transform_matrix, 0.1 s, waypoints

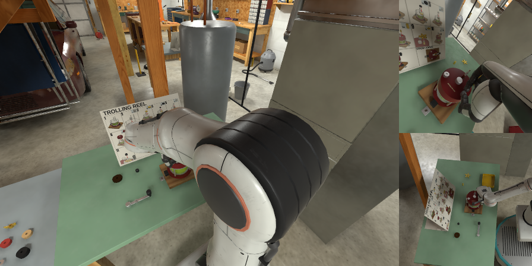R 492 -98 139, 2 -4 -100, 25 -97 5, 1, tips 24 49 155, 26 81 157, 9 62 94, -14 58 85, -30 58 76. Base. Camera 12 109 722, 64 -43 -63, -56 -83 0
matrix: 0.969 0.248 0.025 0.492 0.248 -0.968 -0.044 -0.098 0.013 0.049 -0.999 0.139; gripper: 0.001; thumb: 0.024 0.049 0.155; index: 0.026 0.081 0.157; middle: 0.009 0.062 0.094; ring: -0.014 0.058 0.085; little: -0.030 0.058 0.076
base: 0.000 0.000 0.000

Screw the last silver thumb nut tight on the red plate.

matrix: 0.802 -0.597 -0.025 0.492 -0.598 -0.801 -0.034 -0.094 0.000 0.042 -0.999 0.137; thumb: 0.025 0.058 0.151; index: 0.028 0.073 0.154; middle: 0.009 0.064 0.090; ring: -0.015 0.059 0.082; little: -0.030 0.058 0.074
